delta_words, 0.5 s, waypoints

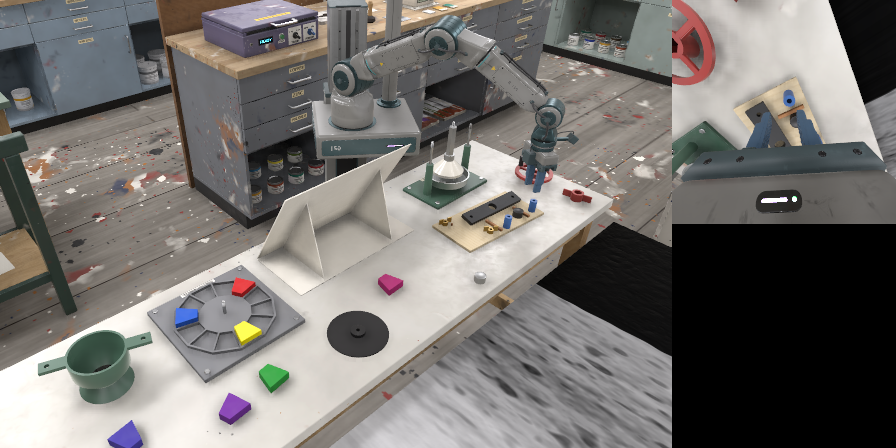R 579 855 1404, -1 100 -1, 24 -1 -97, 36. Base. Camera 952, 0 58 82, 100 0 0

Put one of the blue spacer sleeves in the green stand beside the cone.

R right 11 down 13 near 7 tipaway 0 B500500500
